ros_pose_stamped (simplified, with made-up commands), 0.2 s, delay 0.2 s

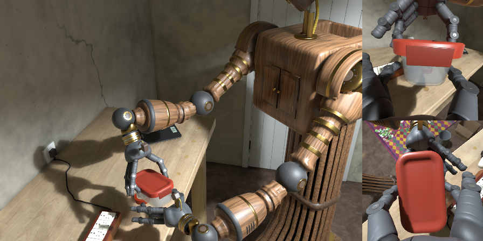R 700 7 189, -10 59 -80, 98 17 1, 92, tips 0 -59 145, 23 86 142, 0 51 146, -23 78 145. L 694 45 141, 18 -98 -5, -98 -18 -2, 96, tips 0 58 145, 23 -102 129, 0 -55 147, -23 -102 129. Camera 1009 863 936, -39 -77 -50, -88 48 -4
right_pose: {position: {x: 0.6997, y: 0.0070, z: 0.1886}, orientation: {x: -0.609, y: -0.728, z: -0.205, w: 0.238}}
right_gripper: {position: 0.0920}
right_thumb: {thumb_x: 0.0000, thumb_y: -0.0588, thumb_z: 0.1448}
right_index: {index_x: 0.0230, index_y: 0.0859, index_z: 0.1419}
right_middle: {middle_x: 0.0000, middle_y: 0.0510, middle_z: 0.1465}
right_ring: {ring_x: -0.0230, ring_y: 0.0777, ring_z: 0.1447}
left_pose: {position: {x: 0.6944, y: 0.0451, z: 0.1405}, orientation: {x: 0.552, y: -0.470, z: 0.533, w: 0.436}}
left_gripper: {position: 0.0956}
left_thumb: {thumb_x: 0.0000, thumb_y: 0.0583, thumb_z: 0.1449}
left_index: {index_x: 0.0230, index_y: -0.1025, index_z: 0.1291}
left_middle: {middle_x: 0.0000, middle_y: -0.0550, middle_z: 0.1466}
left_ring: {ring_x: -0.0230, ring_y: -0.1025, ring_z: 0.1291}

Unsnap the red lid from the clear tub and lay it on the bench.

right_pose: {position: {x: 0.7011, y: 0.0051, z: 0.1891}, orientation: {x: -0.610, y: -0.727, z: -0.206, w: 0.238}}
right_gripper: {position: 0.0772}
right_thumb: {thumb_x: 0.0000, thumb_y: -0.0281, thumb_z: 0.1440}
right_index: {index_x: 0.0230, index_y: 0.0853, index_z: 0.1422}
right_middle: {middle_x: 0.0000, middle_y: 0.0061, middle_z: 0.1375}
right_ring: {ring_x: -0.0230, ring_y: 0.0787, ring_z: 0.1446}
left_pose: {position: {x: 0.6973, y: 0.0284, z: 0.1406}, orientation: {x: 0.552, y: -0.472, z: 0.533, w: 0.434}}
left_gripper: {position: 0.0840}
left_thumb: {thumb_x: 0.0000, thumb_y: 0.0532, thumb_z: 0.1449}
left_index: {index_x: 0.0230, index_y: -0.1030, index_z: 0.1295}
left_middle: {middle_x: 0.0000, middle_y: -0.0473, middle_z: 0.1466}
left_ring: {ring_x: -0.0230, ring_y: -0.1030, ring_z: 0.1295}
